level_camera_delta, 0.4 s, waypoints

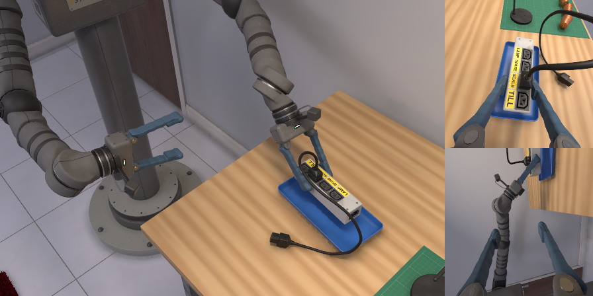R -162 770 798, 81 17 56, -12 98 -13, 90. L 166 911 771, 38 73 -57, -83 0 -56, 49. Camera 986, -5 71 70, 100 7 0

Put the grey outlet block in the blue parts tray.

R500500500500500500500 L499528500500500500490
